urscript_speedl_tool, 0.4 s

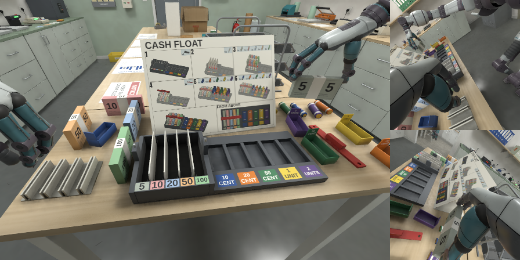R 400 210 536, -2 100 2, -99 -3 12, 119, tips 22 -18 149, 31 138 149, 5 135 152. L -299 215 201, 0 100 0, -99 0 -12, 12, tips 21 -42 153, 30 -74 155, 6 -74 155. Base. Head -7 39. Camera 368, 0 62 78, 100 0 0

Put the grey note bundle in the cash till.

speedl(in_tool([0.248, 0.103, -0.041, -0.03, -0.03, 0.55]), a=5) # right
rq_move(0) # right
set_thumb([0.000, 0.000, 0.000]) # right
set_index([0.000, 0.000, 0.000]) # right
set_middle([0.000, 0.000, 0.000]) # right
speedl(in_tool([0.000, 0.000, 0.000, 0.00, 0.00, 0.00]), a=5) # left
rq_move(228) # left
set_thumb([0.000, 0.000, 0.000]) # left
set_index([0.000, 0.000, 0.000]) # left
set_middle([0.000, 0.000, 0.000]) # left
set_base([0.000, 0.000, 0.000])
set_head([0.00, 0.00])
